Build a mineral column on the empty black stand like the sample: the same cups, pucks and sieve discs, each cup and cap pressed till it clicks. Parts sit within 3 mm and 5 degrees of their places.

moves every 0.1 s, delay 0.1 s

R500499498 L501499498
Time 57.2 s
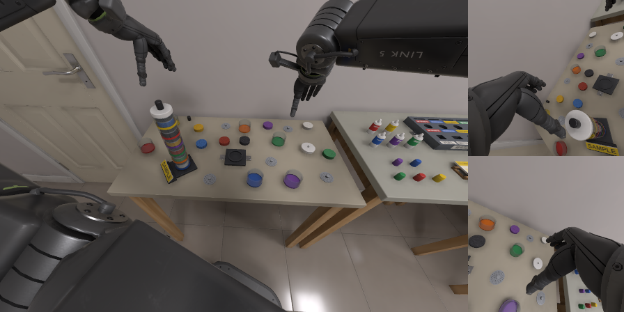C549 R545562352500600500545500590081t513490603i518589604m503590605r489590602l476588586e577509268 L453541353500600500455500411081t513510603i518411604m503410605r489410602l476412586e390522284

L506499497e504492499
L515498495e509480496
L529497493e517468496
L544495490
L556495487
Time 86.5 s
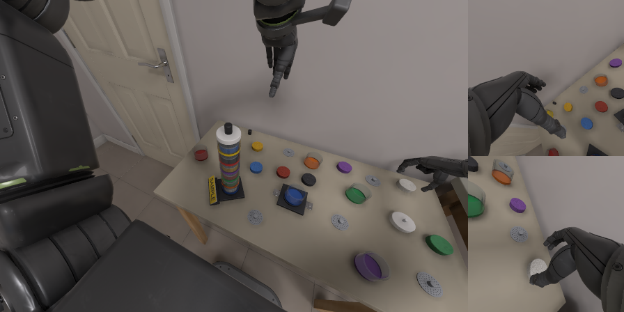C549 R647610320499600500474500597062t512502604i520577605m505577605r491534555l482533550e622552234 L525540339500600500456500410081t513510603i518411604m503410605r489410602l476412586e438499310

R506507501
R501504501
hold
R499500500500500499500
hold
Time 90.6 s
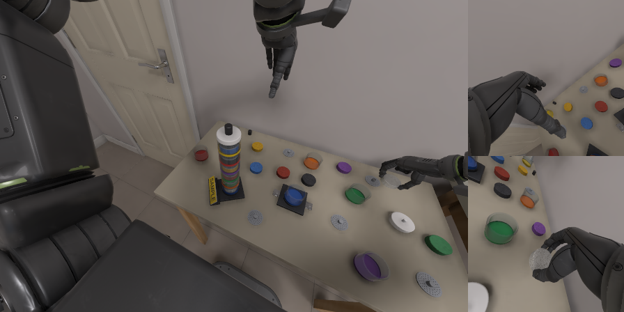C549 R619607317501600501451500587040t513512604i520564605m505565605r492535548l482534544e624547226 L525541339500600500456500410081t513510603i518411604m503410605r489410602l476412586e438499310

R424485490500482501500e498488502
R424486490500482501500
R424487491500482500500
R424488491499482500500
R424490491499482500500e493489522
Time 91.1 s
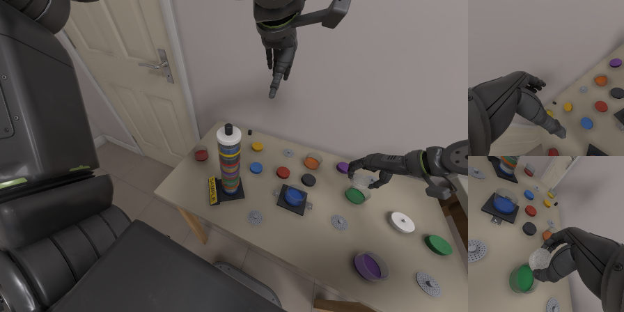C549 R589601314501600501431500573040t513512604i520564605m505565605r492536547l482535543e623542228 L525541339500600500456500410081t513510603i518411604m503410605r489410602l476412586e438499310

R424492490499482501500e491488526
R424494490500482501500e489488529
R424496490500482501500e486490534
R429500491500483501500e485491535
R439505493500485501500e484495535
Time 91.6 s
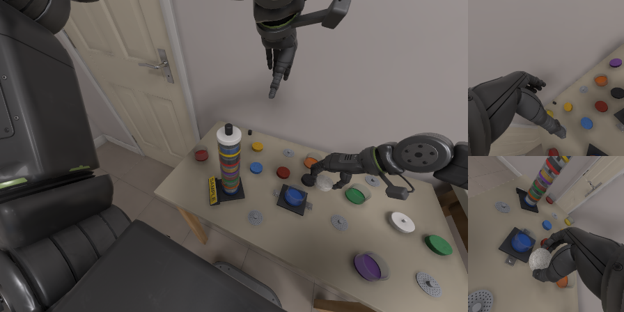C549 R559599310501600501416500554040t513512604i520564605m505565605r492536547l482535543e618536239 L525541339500600500456500410081t513510603i518411604m503410605r489410602l476412586e438499310

R455510494500489501500e487499528
R472513496500493500500e492506520
R486513497500496500500e496508512
R495510499e499507506
R498506499
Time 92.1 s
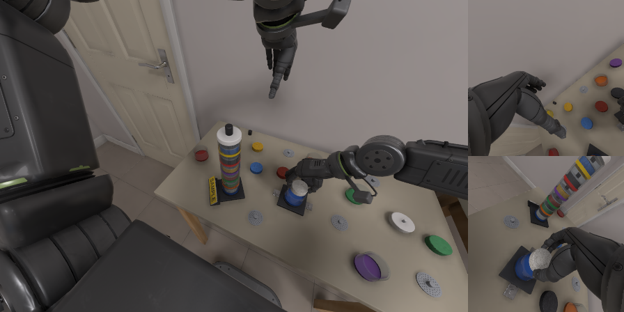C549 R547603309501600501410500544040t513512604i520564605m505565605r492536547l482535543e615537247 L525541339500600500456500410081t513510603i518411604m503410605r489410602l476412586e438499310

hold
hold
R500500499t502519496i498491498
hold
hold
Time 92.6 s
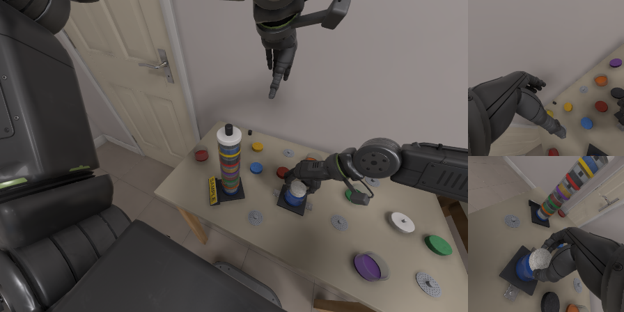C549 R547604309500600501410500544040t513512604i520564605m505565605r492536547l482535543e615538247 L525541339500600500456500410081t513510603i518411604m503410605r489410602l476412586e438499310

hold
hold
R500500499
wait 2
R501501499
R501503499499500501500
R501506499
R500507499
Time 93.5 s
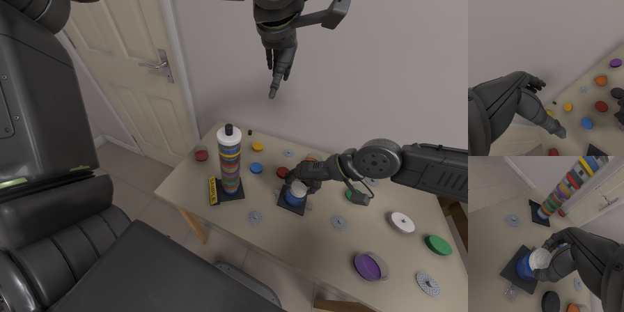C549 R548605309500600500410500544040t513512604i520564605m505565605r492536547l482535543e615539247 L525541339500600500456500410081t513510603i518411604m503410605r489410602l476412586e438499310

R499507499500500500500
R499505499
R499503499
hold
hold
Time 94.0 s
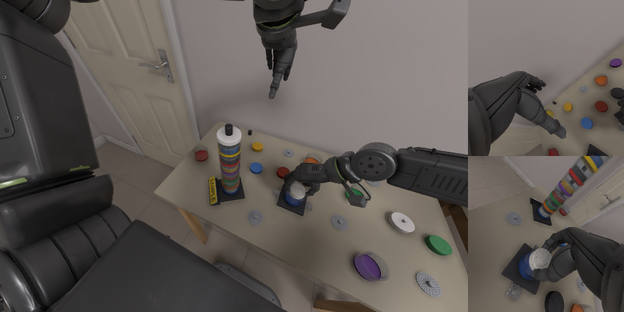C549 R548608309500600500410500544040t513512604i520564605m505565605r492536547l482535543e615540247 L525541339500600500456500410081t513510603i518411604m503410605r489410602l476412586e438499310

hold
Rt500514498i499493499m500493499
R500498500t500505500i500497500m500498500
Rt500499500i500501500m500501500
R500498499t500499500i500501500m500501500
R499498499t500499500i500502500m500502500
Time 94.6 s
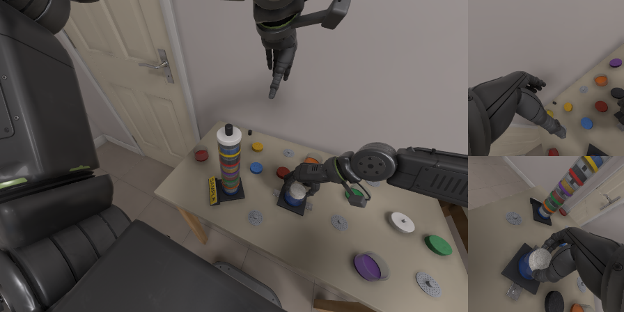C549 R548607309500600500410500544043t513510604i520565605m505566606r492536547l482535543e615540247 L525541339500600500456500410081t513510603i518411604m503410605r489410602l476412586e438499310

Rt500498500i500502500m500502500
Rt500495500i500506500m500505500r500500501l500499501
Rt500496500i500506500m500505500r500498503
Rr500499505l500498504
Rr500499503l500499503
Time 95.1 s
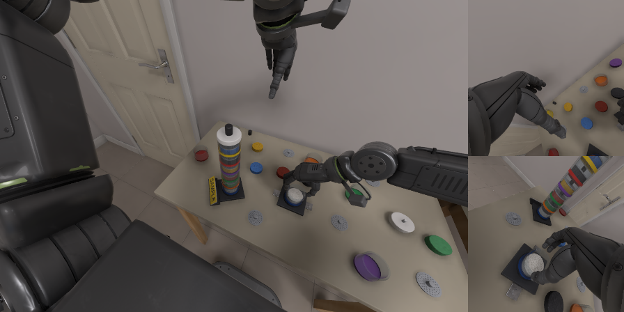C549 R548607309500600500410500544053t513506604i520571605m505571606r492534549l482534544e615540247 L525541339500600500456500410081t513510603i518411604m503410605r489410602l476412586e438499310

R498497498t500507500i500494500m500493500r500500505l501499505
R494492496t500513500i500488500m500488500l501500504
R484489492500500499500i500488500m500488500
R472490487t500509500i500495500m500494500l500500501e491483509
R461495481t500503500i500496500m500496500e484477516
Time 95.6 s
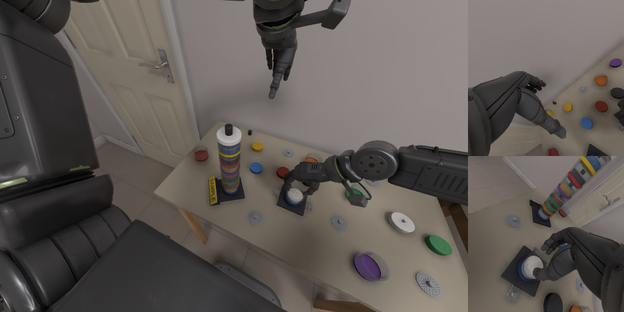C549 R545605308500600500410500544031t513517605i520560605m505560606r492534555l482533550e614537248 L525541339500600500456500410081t513510603i518411604m503410605r489410602l476412586e438499310

R453500478i500499500m500499500e479474521
R449506475t500504499i500496499m500496499e471473527
R448511475t500502500i500499500m500499500e465476532
R452516476e466485532
R459518479m500501500
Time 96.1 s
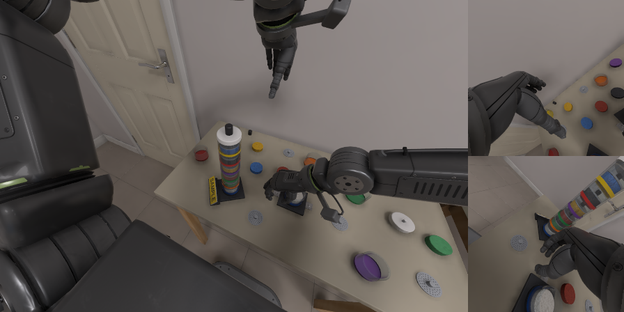C549 R526606299501600500410501544023t513521604i520557605m505557605r492534555l482533550e602526259 L525541339500600500456500410081t513510603i518411604m503410605r489410602l476412586e438499310

R470518484
R480515489
R490511494
R495507497
R498504498
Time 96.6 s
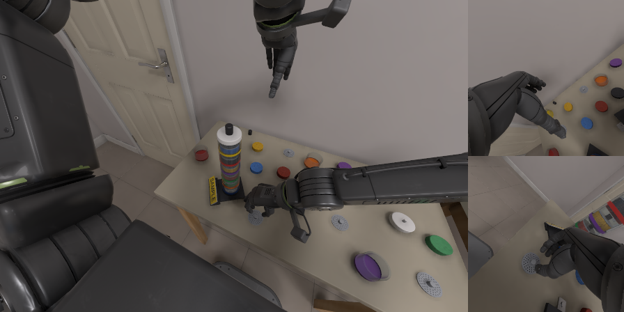C549 R516613294501600500410501544024t513521605i520558605m505557605r492534555l482533550e598531266 L525541339500600500456500410081t513510603i518411604m503410605r489410602l476412586e438499310

hold
R500501499
hold
hold
hold
R500509499501500500500t500503500i500497500m500497500
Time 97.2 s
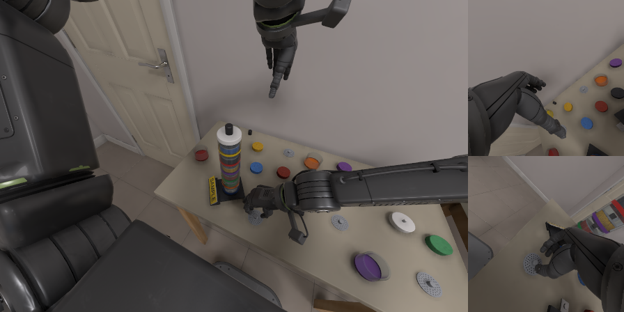C549 R516613294500600500410501544024t513521605i520558605m505557605r492534555l482533550e598532266 L525541339500600500456500410081t513510603i518411604m503410605r489410602l476412586e438499310

R500518499t500506500i500494500m500495500
R500521498m500495500
R500517499t499505500i500494500m500495500
Rt499505500i500494500m500495500
R500504499t500505500i500494500m500495500
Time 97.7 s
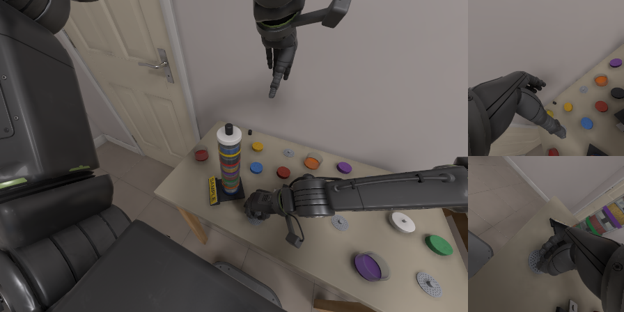C549 R516620294500600500410500544009t512528605i520550606m505550605r492534555l482533550e599539267 L525541339500600500456500410081t513510603i518411604m503410605r489410602l476412586e438499310

Rt500505500i500494500m500495500
Rt500502499i500497499m500499499
Rt501507497i499497498m500497498
Rt502512495i498496497m500495497r500500498l500500498
Rt502514495i498494498m499494497l501500498
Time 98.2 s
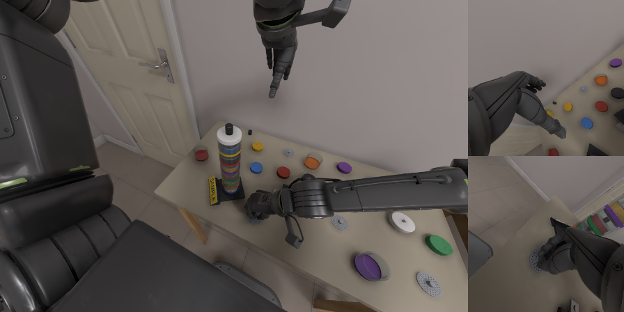C549 R516620294500600500410500544004t513531604i520547605m506548605r492534554l482533549e600539267 L525541339500600500456500410081t513510603i518411604m503410605r489410602l476412586e438499310

Rr500500498l501500498
Rr500500498l501500498
Rr500500498l500500498
Rt501508497i499496498m500496498r500500498l500500498
Rr499500498l500500498
R501496499500500501500r499500498
R502487500r500500498l500501498
R509477503e497466491
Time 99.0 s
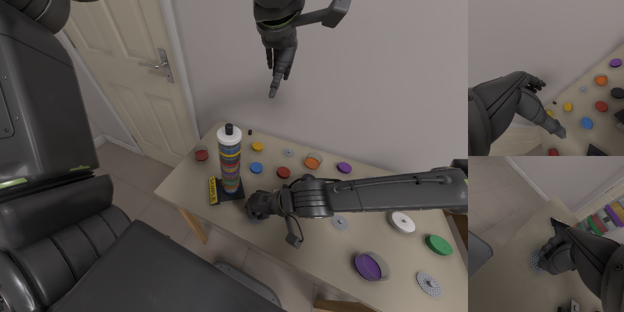C549 R516620294500600500410500544004t512531604i520547605m505548605r491534550l482533545e600538267 L525541339500600500456500410081t513510603i518411604m503410605r489410602l476412586e438499310

R520470508500500500500e496452484
R533466514t501509498r500501499l500501499e509460473
R544467520e525482464
R551469523
R556474524t501511496i499495498m500495498r499501499
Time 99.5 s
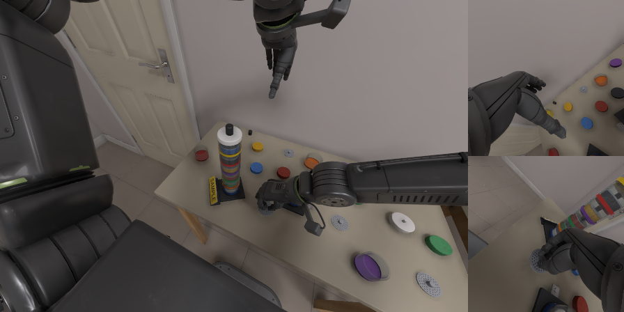C549 R527608300500600501410500544004t512531604i520547605m505548605r492535548l482535543e606527256 L525541339500600500456500410081t513510603i518411604m503410605r489410602l476412586e439499310

R555480523t501512496i499494498
R549488520m500494498
R537496515r500501499
R522504509m500493497
R510508504
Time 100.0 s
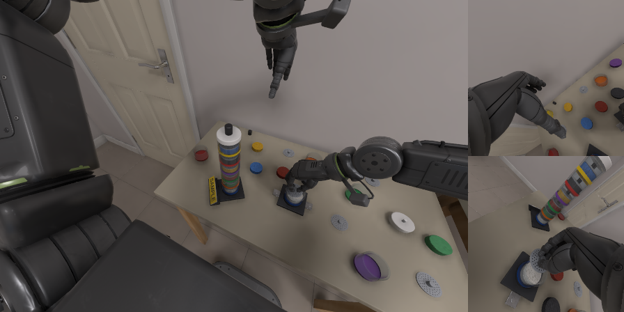C549 R547602308499600500410499544004t512531604i520547605m505548605r491536547l482535543e615536246 L525541339500600500456500410081t513510603i518411604m503410605r489410602l476412586e438499310

R503508501
hold
R499503499
R499501499
hold
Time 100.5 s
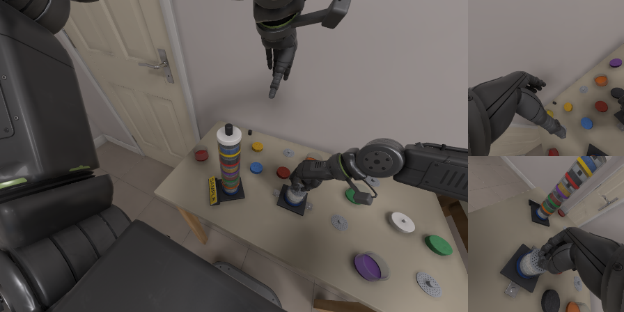C549 R549605309500600500410500544004t512531604i520546605m505548605r491536547l482535543e615538246 L525541339500600500456500410081t513510603i518411604m503410605r489410602l476412586e438499310

hold
R499501499
R499503499
R499506499e498499503
R499507499e498501504
R499508499
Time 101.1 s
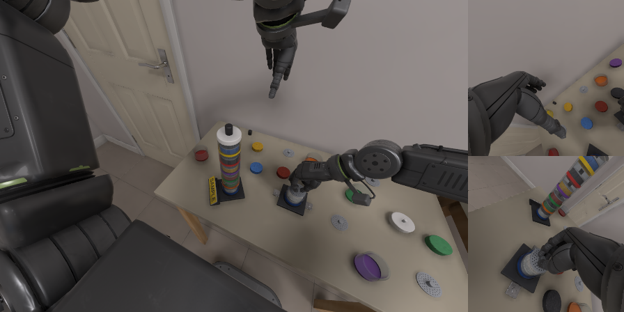C549 R548606309500600500410500544004t512531604i520546605m505548605r491536547l482535543e615538247 L525541339500600500456500410081t513510603i518411604m503410605r489410602l476412586e438499310

R499508499
R500508499
R500506499
hold
hold
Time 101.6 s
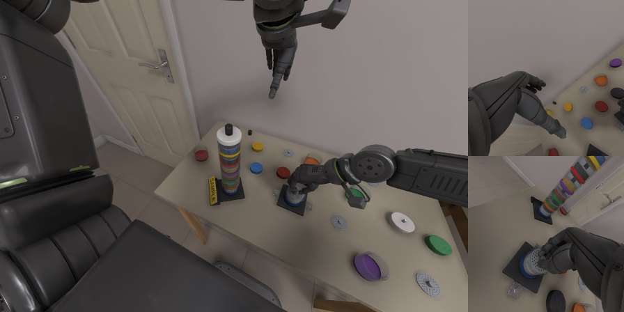C549 R548609309500600500410500544004t512531604i520546605m505548605r491536547l482535543e615539248 L525541339500600500456500410081t513510603i518411604m503410605r489410602l476412586e438499310

hold
hold
Rt500506498i499497499m500497498
Rt499500500i500499500m500499500
R499498499t500499500i500501500m500501500
Rt500499500i500502500m500502500
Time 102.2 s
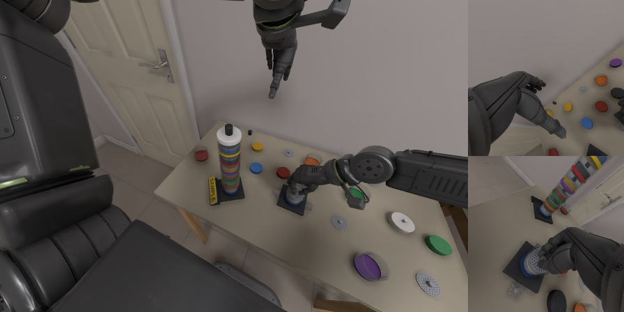C549 R548610309500600500410500544006t512530605i520547606m505549606r491536547l482535543e615539248 L525541339500600500456500410081t513510603i518411604m503410605r489410602l476412586e438499310

Rt501498500i500503500m500502500
R500498499t500498500i500503500m500503500
Rt500498500i500503500m500503500
Rt500498500m500502500r500499504l500500502
Ri500502500r500499503l500499503
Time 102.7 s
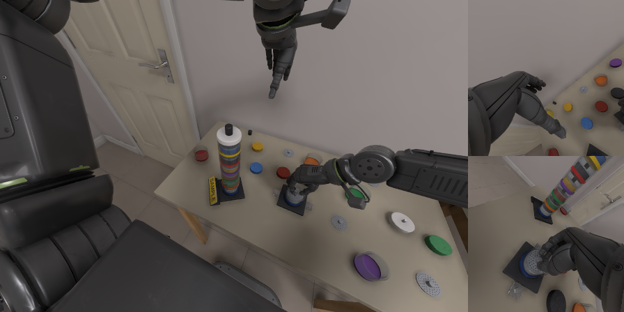C549 R548609309500600500410500544012t512527605i520551605m505553605r491536547l482535543e615539247 L525541339500600500456500410081t513510603i518411604m503410605r489410602l476412586e438499310

Rr500498505l500498505
R500496500t501495500i500505500m501504500r500500503
R500489501t501490500i500510500m501510500r500500503l500500502
R506484508t500485500i500514500m500514500r500500502l501500501
R514484519t500483500i500517500m500516500l501500501
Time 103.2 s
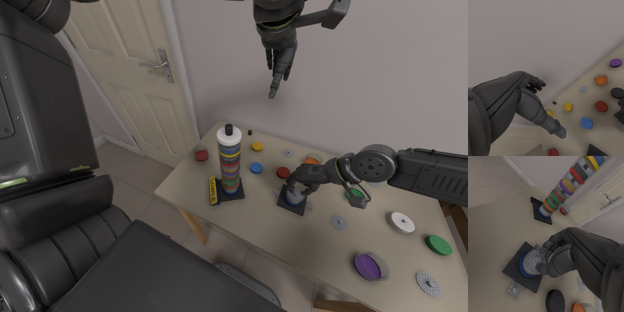C549 R549607309500600500410499544028t513520605i520559606m506560606r492535553l482533548e615538247 L525541339500600500456500410081t513510603i518411604m503410605r489410602l476412586e438499310

R524488532t500482500i500517500m500517500r500500502l500500501e496506509
R530492541i500512500l500500501
R534495547r500500501
R536497548500500499500r500499501
R536499548
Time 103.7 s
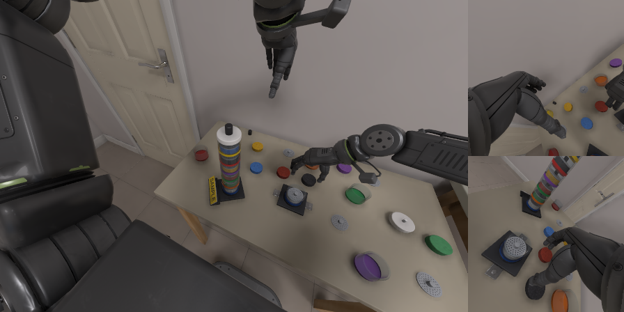C549 R559603324499600500410500544067t513499605i520579606m506579606r492534555l482533550e613543252 L525541339500600500456500410081t513510603i518411604m503410605r489410602l476412586e438499310

R536500548e482517529
R534502545e479514530
R529504540
R522507530
R514508519
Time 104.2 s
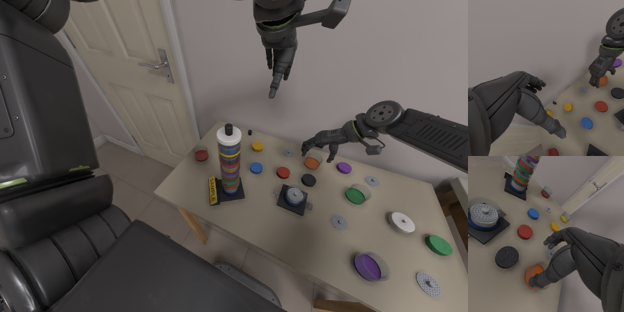C549 R573604342500600499410500544068t513499605i520579606m506579606r492534556l482533550e605549263 L525541339500600500456500410081t513510603i518411604m503410605r489410602l476412586e438499310

R507509509
R503507503
hold
hold
hold
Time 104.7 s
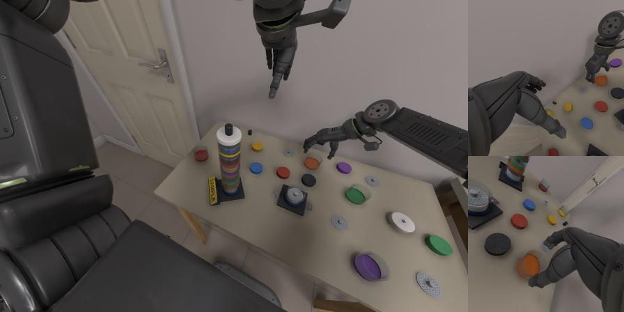C549 R576607346500600500410500544068t513499605i520579606m506579606r492534556l482533550e604551265 L525541338500600500456500410081t513510603i518411604m503410605r489410602l476412586e438499310

hold
R500513499t500504500i500497500m500496500
R500524498
R500528498t500504500i500497500m500495500
R499522498t500503500i500497500m500495500
R499512499t500504500i500497500m500495500
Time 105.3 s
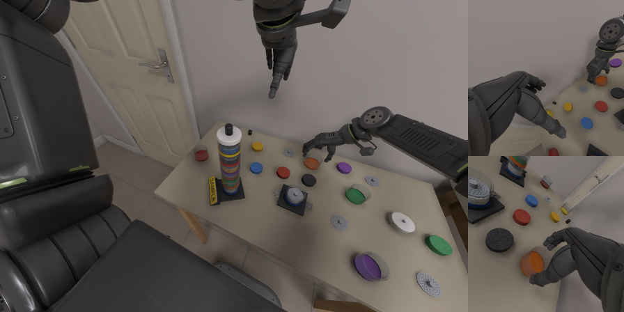C549 R576614346500600500410501544060t513503605i520576606m505574606r492534556l482533550e603556266 L525541339500600500456500410081t513510603i518411604m503410605r489410602l476412586e438499310

Ri500497500m500495500
Rt500504500i500497500m500495500
R500500499t500499500i500496500m500500499
hold
Ri500496500
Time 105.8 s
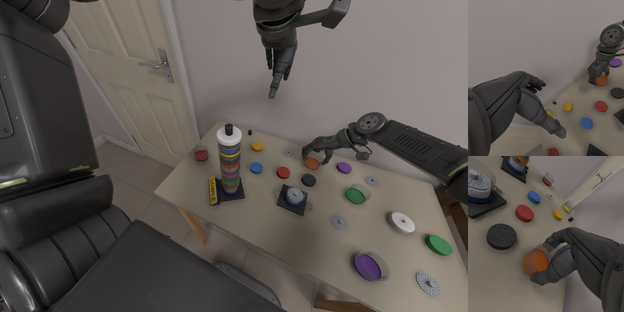C549 R576616346500600500410500544054t513505605i520571606m505571605r492534556l482533550e603557266 L525541339500600500456500410081t513510603i518411604m503410605r489410602l476412586e438499310

Ri500496500
Rt500506500i499498500m500497500
Rt501523498i499491499m500490499r500500498l500500499
Rt502537492i498484497m499483496l501500498
Rt503540490i498480496m499481495r500500497
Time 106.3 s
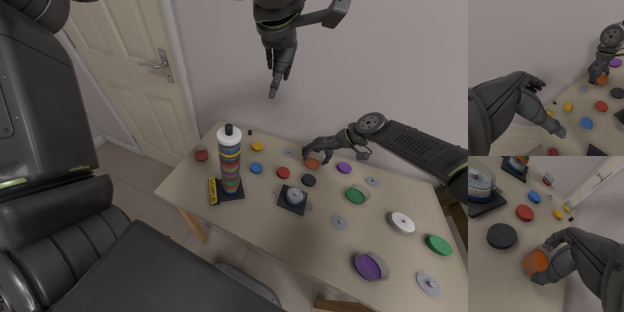C549 R576616346500600500410501544050t513507605i520569606m505570605r492534555l482533549e603557266 L525541339500600500456500410081t513510603i518411604m503410605r489410602l476412586e438499310

Rt504541488i498478495m500479494l501501498
R499494498500500501500i498477495m500478494r500500498l501500498
R498487497r500500498l500500498e501491499
R494478491501500501500i498478495r500500498l500500498
R486472481
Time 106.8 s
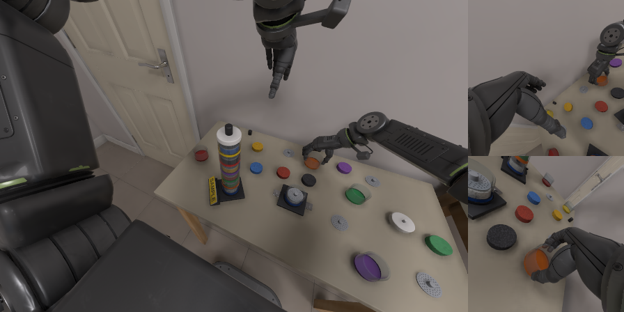C549 R575614345500600500410500544048t513508605i520568605m505569605r492533551l482533546e604554265 L525541338500600500456500410081t513510603i518411604m503410605r489410602l476412586e438499310

R477469469m500479494r500500498l500500498
R470470459e520472473
R465473453
R462476449t503541487r500501498l500501499
R460479447e513475473
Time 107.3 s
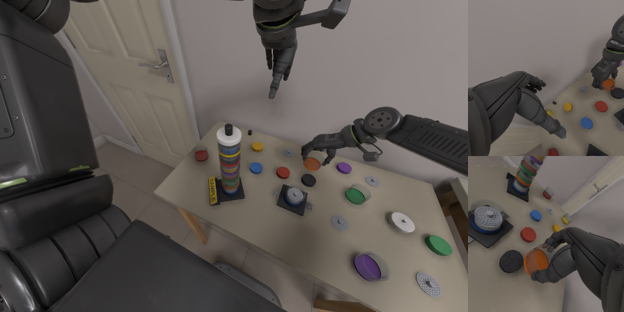C549 R565603332500600501410499544048t513508605i520568605m505569605r492533549l482533544e612543254 L525541339500600500456500410081t513510603i518411604m503410605r489410602l476412586e438499310

R459483446e509474476
R461487449
R466492455
R475498467t502540488r500501499l500501500
R484505479
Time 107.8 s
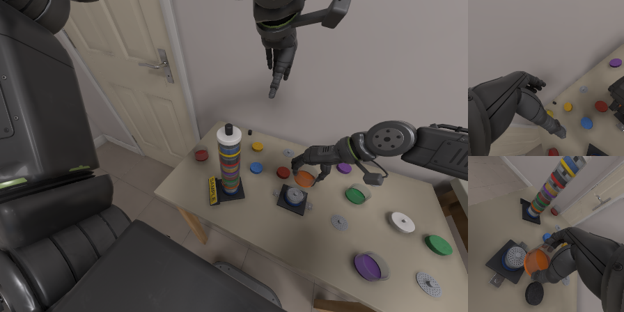C549 R551597313500600501410499544048t513508605i520568605m505569605r492534548l482534543e615534246 L525541339500600500456500410081t513510603i518411604m503410605r489410602l476412586e438499310

R492509490
R497508496
R499505498
hold
hold
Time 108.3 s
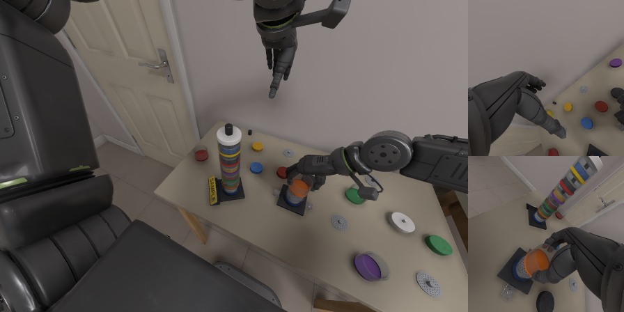C549 R548600309499600501410499544048t512508605i520568605m505569605r492535547l482535543e615535246 L525541339500600500456500410081t513510603i518411604m503410605r489410602l476412586e438499310

hold
R499502499
R499504499499500499500
R499507498
R500509499
R500509499
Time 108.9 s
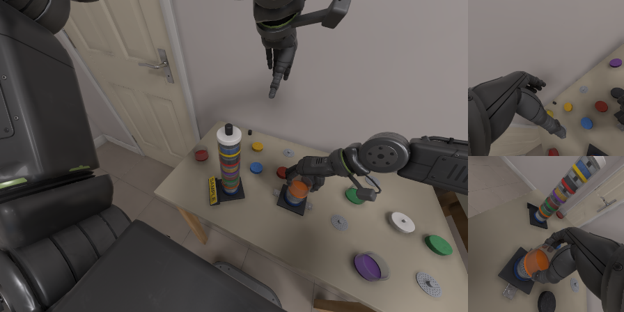C549 R548601309500600500410500544048t512508605i520568605m505569605r492535547l482535543e615536246 L525541339500600500456500410081t513510603i518411604m503410605r489410602l476412586e438499310

R500508499
hold
hold
hold
hold
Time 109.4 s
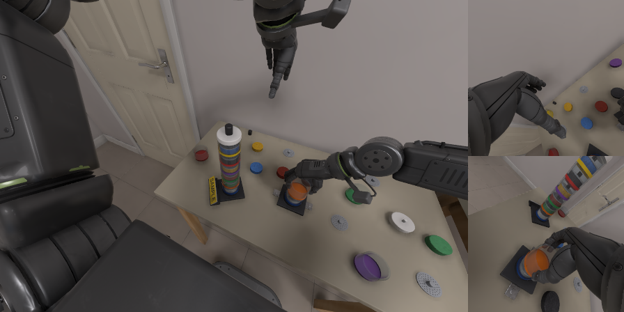C549 R548604309500600500410500544048t512508605i520568605m505569605r492535547l482535543e615537247 L525541339500600500456500410081t513510603i518411604m503410605r489410602l476412586e438499310

R500502499
R500503499
R500504499t504541488r499501500
R500505499
R500506499
R500507499
R500508499
R500509499
R500510499
R501511499
R501512499e499502503
R501512499
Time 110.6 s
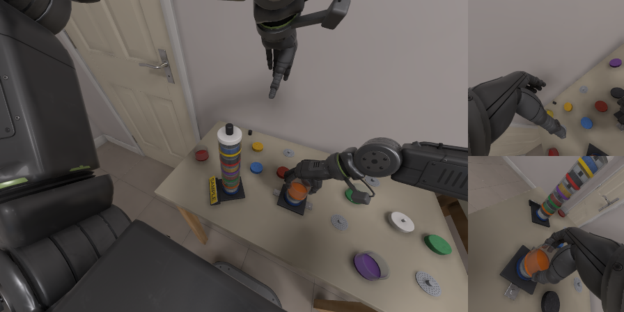C548 R548604310500600500410500544048t512507604i520567605m505568604r491536547l482535543e615537248 L525541339500600500456500410081t513510603i518411604m503410605r489410602l476412586e439499311

R501512500
hold
hold
R501505499t503533493i499485498m500485497
R500499499t501511500i499495500m500495500
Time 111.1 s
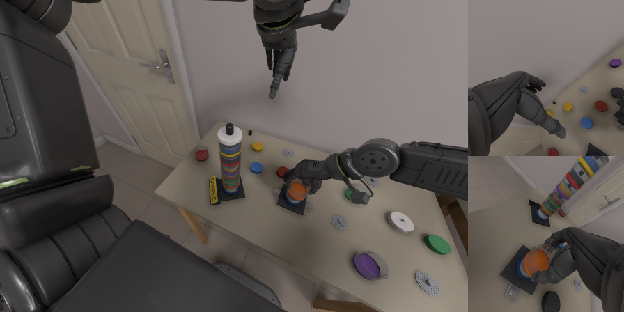C548 R548605310500600500410500544048t512507604i520567605m505568604r491536547l482535543e615537249 L525541339500600500456500410081t513510603i518411604m503410605r489410602l476412586e439499311

R500498499t500499500i500501500m500500501
Rt500499500m500501500
Rt500499500i500501500m500501500
Rt500499500i500502500m500502500
Rt500495499i499505500m500505500r500499501l500500501
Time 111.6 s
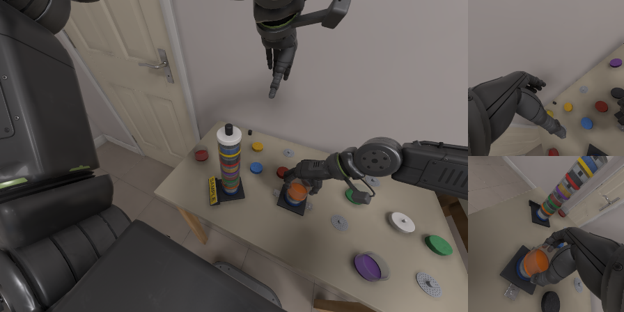C549 R548604309500600500410500544054t512504604i520570605m505571605r491536547l482535543e614536247 L525541339500600500456500410081t513510603i518411604m503410605r489410602l476412586e438499310

Rt500493500i499510500m500511500r500499504l500500502
Rt500496500i500508500m500508500r500499503l501498504
Rt501499500i500504500m500503500r500499505l500499502
R500494499t501504500i500498500m500497500l501499504
R500485499i500498500r500500504
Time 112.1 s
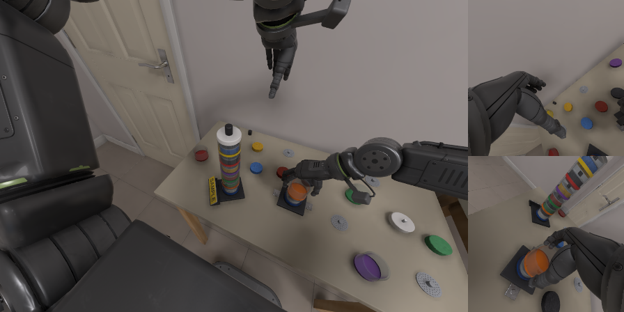C549 R548604309500600500410500544067t513499604i520578605m505579605r491534553l482534547e614536247 L525541339500600500456500410081t513510603i518411604m503410605r489410602l476412586e438499310

R507478496501501500500r500500502l501499502
R521475491501503500500l500500501
R538479484501505500500r500500501l500500501e516499461
R553486479500506500500l500500501e520505450
R562494475500507500500e520510443
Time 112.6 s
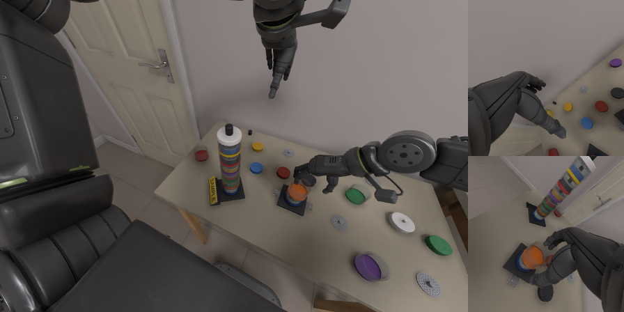C549 R558596305500600501412500548063t513502604i520577605m505577605r491534555l482533550e619535236 L525541339500600500456500410081t513510603i518411604m503410605r489410602l476412586e438499310

R566499474499507500500
R567503473499507500500
R567505473499507500500
R568507473499507500500
R568509473500507499500e502516456
